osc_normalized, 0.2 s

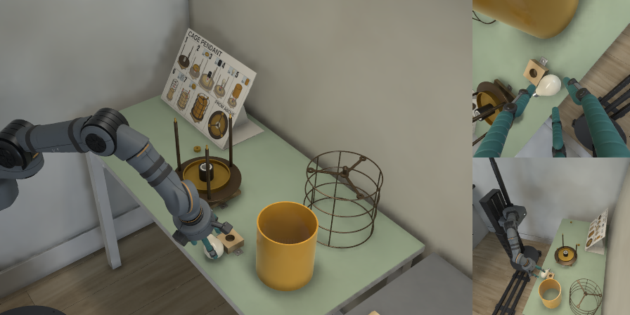R 532 -422 81, 36 19 -91, -21 -94 -28, 71. Base. Camera -101 -1406 1333, 46 62 -63, 80 -60 -1

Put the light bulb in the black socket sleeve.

[0.040, 0.016, -0.085, 0.000, 0.000, 0.000, -0.11, 0.000, 0.000, 0.000]
